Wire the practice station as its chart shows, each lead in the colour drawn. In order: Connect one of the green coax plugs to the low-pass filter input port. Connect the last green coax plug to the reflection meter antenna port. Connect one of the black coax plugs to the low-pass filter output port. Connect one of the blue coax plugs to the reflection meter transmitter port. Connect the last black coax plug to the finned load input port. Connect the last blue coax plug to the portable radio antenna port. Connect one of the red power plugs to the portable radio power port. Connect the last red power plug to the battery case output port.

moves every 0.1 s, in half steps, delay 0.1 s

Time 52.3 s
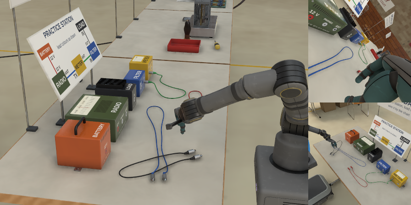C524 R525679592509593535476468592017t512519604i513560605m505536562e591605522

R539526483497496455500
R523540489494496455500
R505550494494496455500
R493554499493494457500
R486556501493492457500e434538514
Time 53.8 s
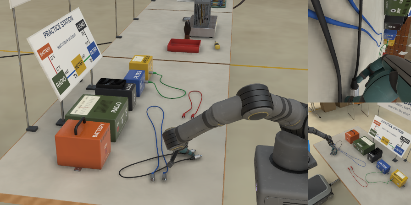C524 R532704593565568534453500588017t512519604i513560605m505536562e570623523

hold
Rt500503500i499498500
R499498501t500505500i499496500
hold
Rt500504500i500495500
R499500501t500504500i500495500
Rt500504500i500495500
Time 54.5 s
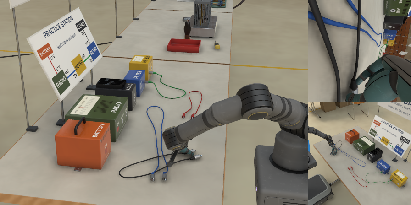C524 R532704593565568534453500588010t513524604i512556605m505536562e570623523

Rt500504500i501495500
R500498503t500504500i501495500
R500486503t500501500i500498500
R499472501500498500500t501510497i501490496m500500499
R492456501500488500500t502519493i503481492m500500497
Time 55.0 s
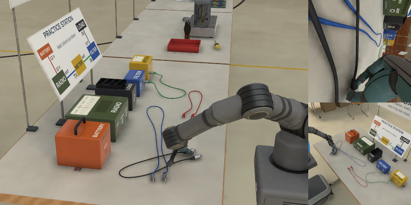C524 R532703593565568534453500588005t513526605i513552606m505537562e570623523

R480448501500476500500t503525489i505476488
R463450505500466500500m500500497
R451460507500462500500i505476489m500500497
R441470509500460500500
R435476510500460500500m500500497
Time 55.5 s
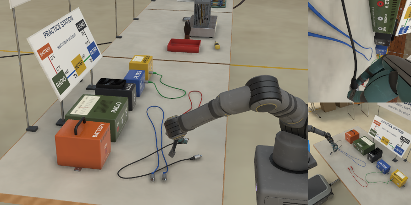C524 R525693594556569547436500577002t513529604i513550605m505537558e575617523

R435480510500460500500e501490511
R440484511500462500500e498490514
R455488508500470500500i505476488m500500498
R468492506500480500500
hold
